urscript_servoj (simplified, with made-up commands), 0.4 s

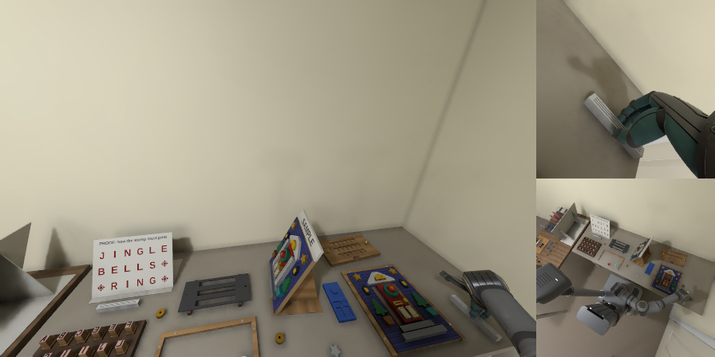R joints -75 -66 -111 73 -93 57 61, 266 -567 24, 0 -1 -100, 4 -100 1, 10, tips 13 29 104, 20 51 105, 5 50 105. Torso joints 415. Base. Camera 30 142 643, 91 -15 -39, -17 -99 0
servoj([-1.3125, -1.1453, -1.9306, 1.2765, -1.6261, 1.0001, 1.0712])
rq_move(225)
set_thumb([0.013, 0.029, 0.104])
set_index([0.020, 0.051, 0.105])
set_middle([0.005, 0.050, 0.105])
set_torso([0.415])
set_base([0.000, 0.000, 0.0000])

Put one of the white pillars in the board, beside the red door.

servoj([-1.3081, -1.1125, -1.8930, 1.2532, -1.5802, 1.0371, 1.0163])
rq_move(255)
set_thumb([0.014, 0.045, 0.097])
set_index([0.019, 0.043, 0.102])
set_middle([0.005, 0.041, 0.101])
